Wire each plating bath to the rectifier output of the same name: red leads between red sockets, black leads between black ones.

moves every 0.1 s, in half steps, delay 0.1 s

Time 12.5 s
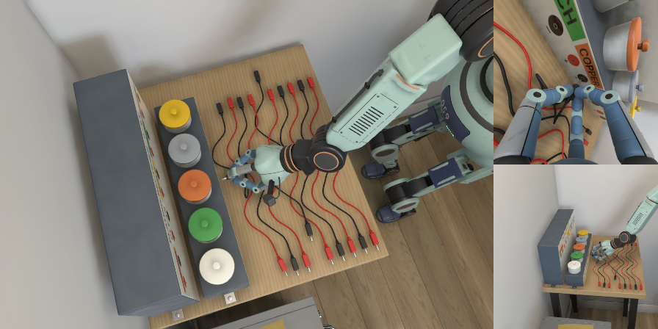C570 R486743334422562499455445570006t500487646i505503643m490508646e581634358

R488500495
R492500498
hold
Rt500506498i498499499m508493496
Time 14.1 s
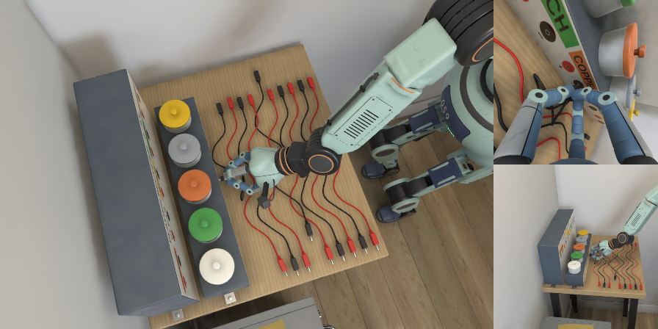C570 R483743332420560498456444571000t500490645i500500640m494510645e580636357

R486504499i489493491
R485504497
R486506499
R487506498
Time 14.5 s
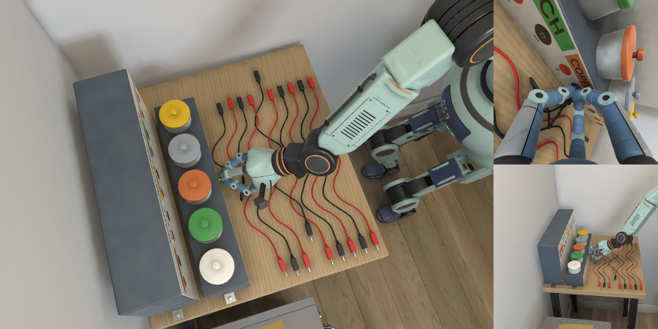C570 R481743332420560498456444571000t500490645i499500640m494510645e579637357

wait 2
Rm519482484
hold
Rt500516491i490493492m519485485
R495506503t500510495i497497498m512489491
R501508506500498504500t500500499i508504504m500496498
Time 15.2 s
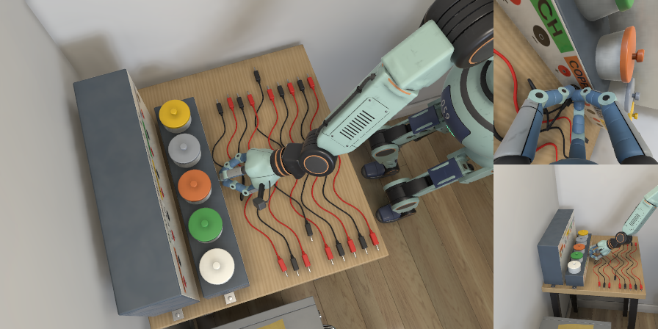C570 R481743332420560498456444571000t500490645i499500640m494510645e579638357

R520510514498490520500t500494502i514507507m493500502
R534512519494480534500t500494502
R534512515491476540500t500495502i509506505m494500502
R523510508489476537500t500499500i498499502m497497501
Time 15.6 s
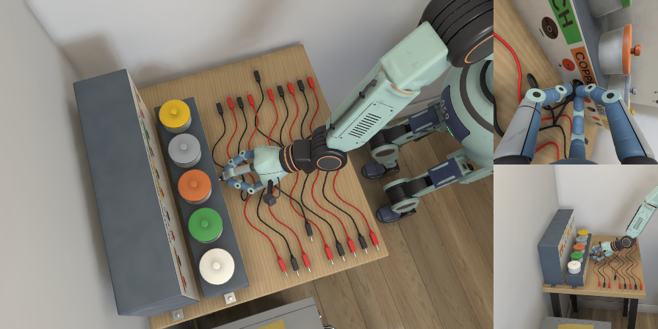C570 R484744334413549492459440569012t500484647i510505645m490510646e578638358

R511508503492484523500t500502499i496498500
Ri495497500
Rt500501500i494497500
Ri495497500
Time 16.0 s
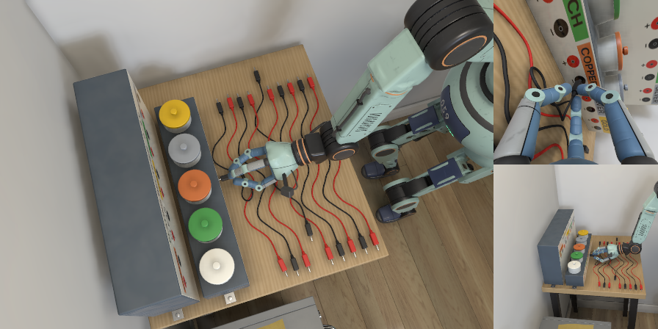C570 R487745334408533479462436567011t500485646i509505647m487508647e573644360

Ri498499499m501499499
Rt500506497i491495494m509495496
Rt500507497
hold
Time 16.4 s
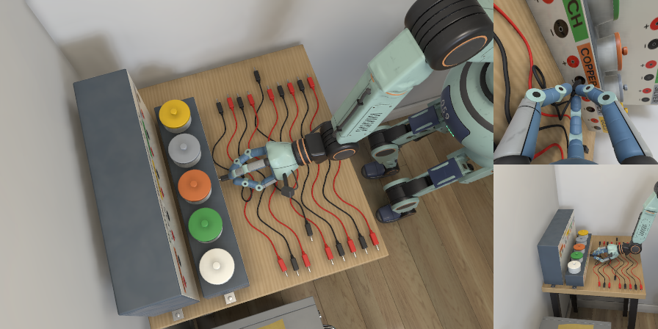C570 R487745334408533479462436567007t500486646i506504647m489506646e573644360

hold
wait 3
R495500499
R489500497
R485498495
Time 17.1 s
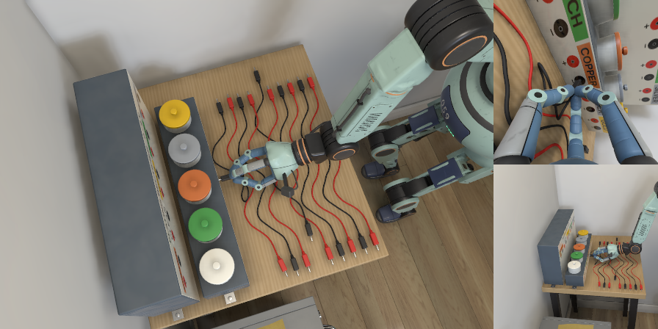C570 R487745335408533479462436567002t500489645i505503646m491505646e573644360

R480498493
R477498492i494497497
R476500491
R476500491
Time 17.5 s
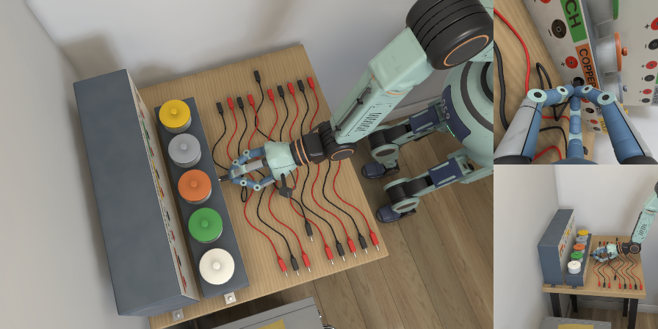C570 R486745334408533480462436567002t500489645i504502645m490505645e573644360

R482500492
hold
R483498494
hold
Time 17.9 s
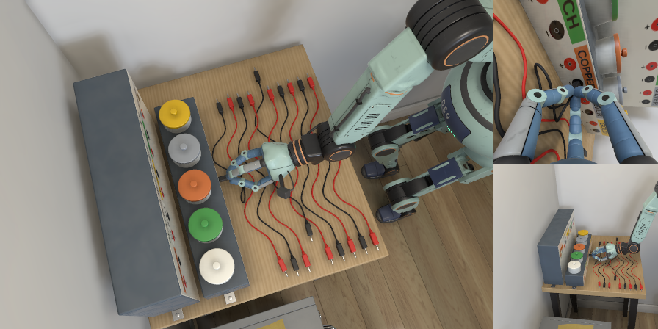C570 R485744334408533480462436567002t500489645i504502645m490505645e573644360

R483500494
hold
hold
R492502498m506498498
R505504501t500500501i500500499m503499499
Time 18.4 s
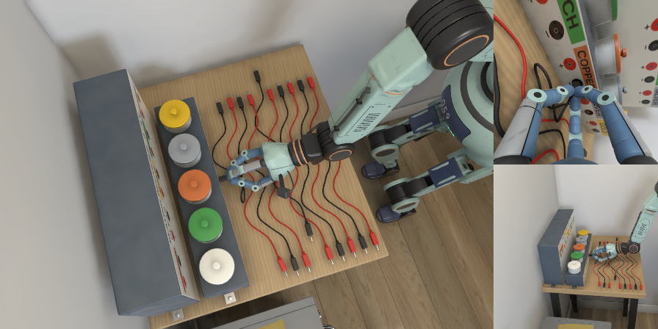C570 R485744334408533480462436567002t500489645i504502645m490505645e573644360

R519496505t500496501i507504500m498502500
R536482510500504500500t500493501i511506501m494504501
R554456517499514498500t500494501
R561436525497524495500i507504501
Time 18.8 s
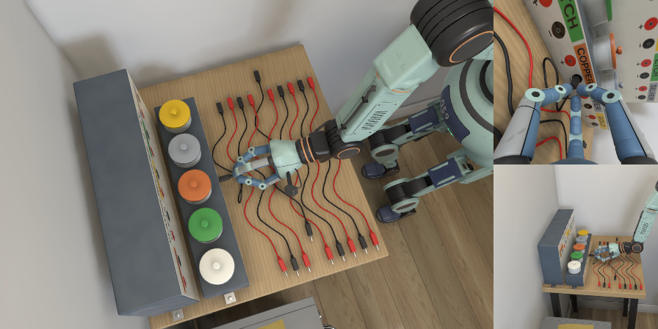C570 R491742336408533482464437568013t500484646i511506646m487507646e575641360

R548438535497534490500
R529452543496544486500
R515462547494550482500
R508466546493552483500
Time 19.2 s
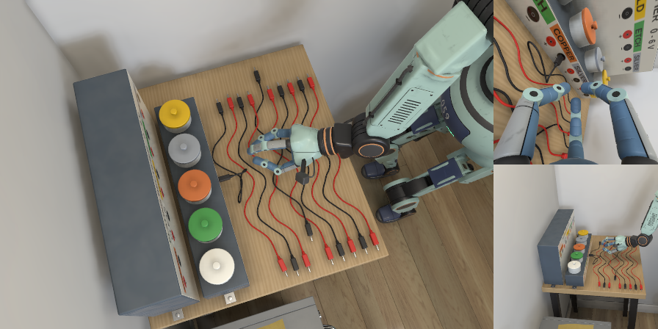C570 R500730344409541506479441578020t500482647i516509646m484509646e587627360

R503472545491552484500
R497478543490552487500
R488484539490552490500
R480492537490554494500t500501500
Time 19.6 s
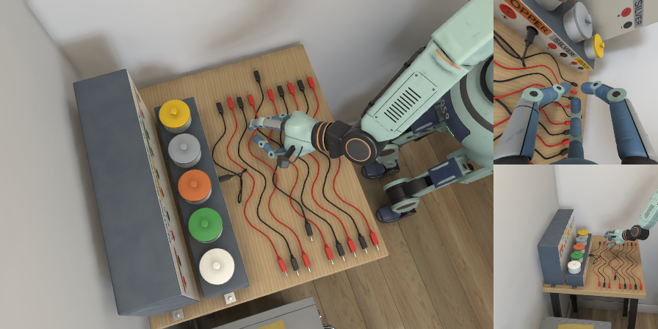C570 R500725355421551535504448585021t500482647i516509646m484509646e593622360

R469502534490554499500t500506498i493496497m507496497
R460510530491552501500t500502500i498499500m502499500
R453516527494552501500t500507497i491495496m509495496
R448522526495552503500t500499500i502501501m498501501
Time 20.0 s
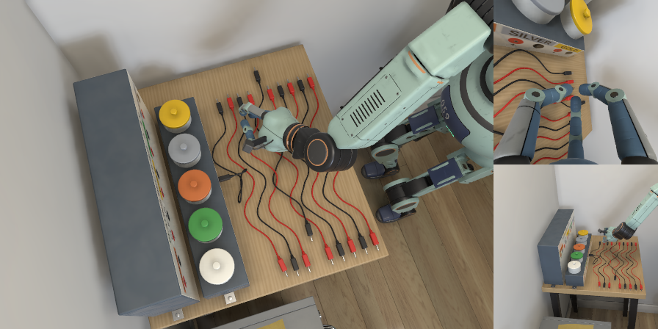C570 R493726363441556558536454581013t500485646i513507645m488507645e586629357

R444526523495552507500t500498501i502501502
R447530521497548506500
R463542519499534505500
R476554514500520504500
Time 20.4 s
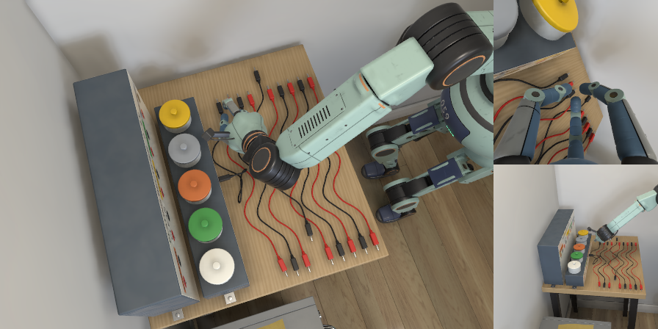C570 R483732368464556574565458563015t500484646i514508647m487508646e573648354

R486556512499508503500m500500501
R493552508
R498530504
hold
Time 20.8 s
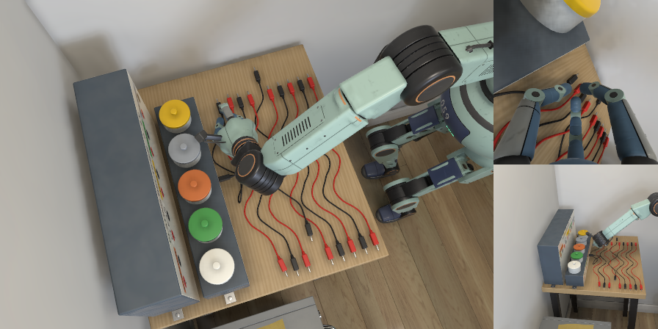C570 R481743371468556576569459559016t500484647i514508647m486508647e567660353

hold
R500500500500500500500
hold
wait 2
R494506517
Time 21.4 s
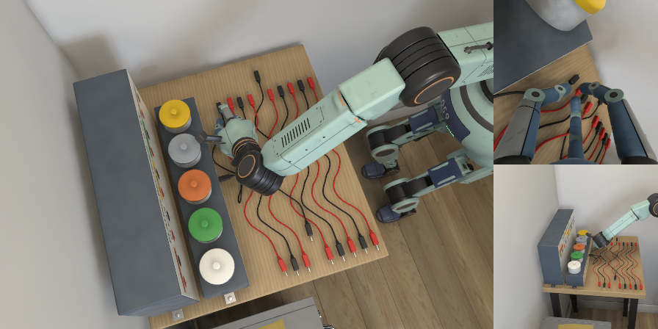C570 R480744371468556576569459560016t500484647i514508647m486508647e567661353

R486510536
R482514545
R484514540
R490520527
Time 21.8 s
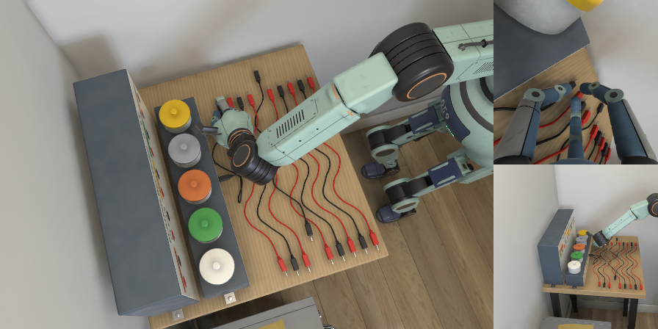C570 R478746378468556576569459560016t500484647i514508647m486508647e565662356

R494524513
R498524504
R500518500t500501499i498499499m501499499
R500512500t500505498i493496497m505496497
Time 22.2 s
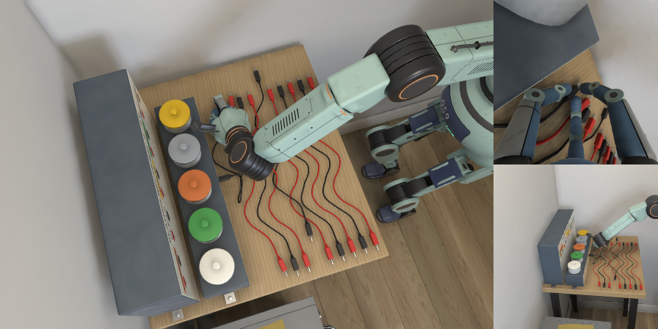C570 R476751381468556576569459559015t500484647i514508647m488508646e564666357

Rt500509496i487493493m510492494
Rt500512494i484491490m514489491
R500506500t500511495i489494493
hold
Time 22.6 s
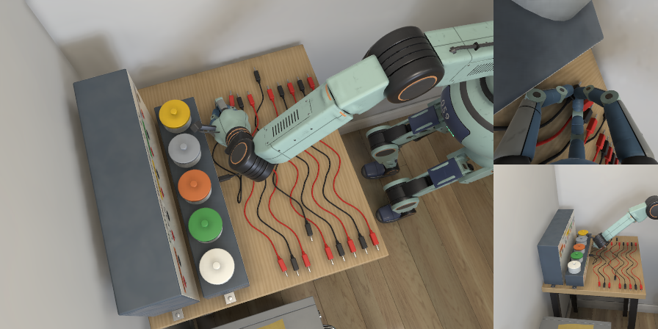C570 R476751381468556576569459560004t500488645i504502642m492509645e563666357

R500504500
R501494502
R501482502
R505464497
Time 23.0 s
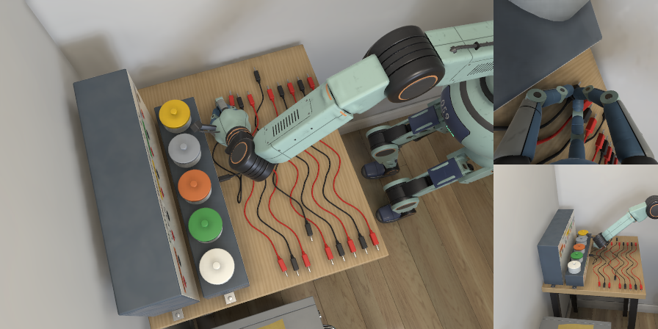C570 R477751381468556576569459560003t500488645i503502641m492509645e564666357

R514454492
R517450490
R517454490
R510472494
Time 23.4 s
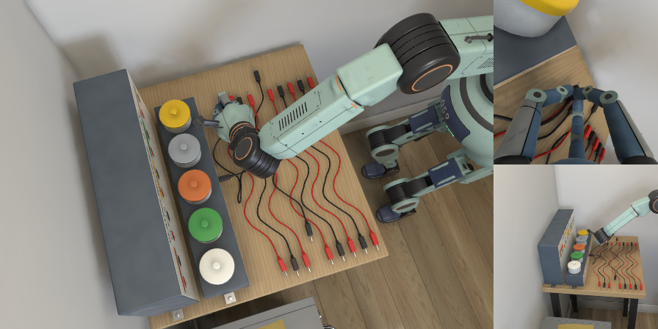C570 R479741379467556576569459560003t500488645i503502641m492509645e566658357

hold
hold
hold
R515482482500490500500
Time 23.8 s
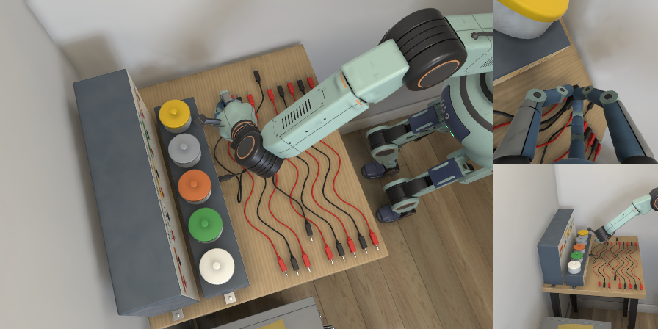C570 R480739379467556576569459560003t500488645i503502641m492509645e568655357

R531462461500478500500
R548444443499468498500
R555436431499460498500
R559432427496458498500
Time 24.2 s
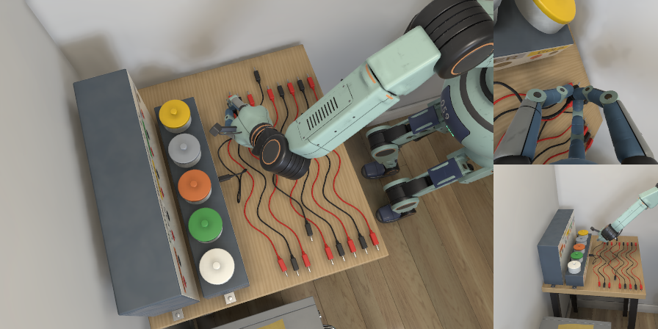C570 R487730369454556569556459572003t500488645i503502641m492509645e575643356

R558432425496458498500
R551434420499456498500
R543438415499456498500
R529444407499454498500
